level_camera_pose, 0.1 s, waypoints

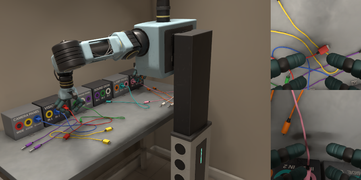R 16 547 1751, -1 100 2, -54 1 -84, 25, tips 19 -20 109, 19 20 109, -19 20 109, -19 -20 109. L -324 500 1124, 0 100 0, -82 0 -57, 25, tips 19 21 109, 19 -20 109, -19 -20 109, -19 20 109. Base. Camera 641, -1 33 94, 100 4 0
R504637688499600502446501416025t500500500i500500500m500500500r500500500 L419625531500600500418500443025t500500500i500500500m500500500r500500500 B500500500

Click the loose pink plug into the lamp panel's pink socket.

R508636675500600501467501406025i500501500m500501500
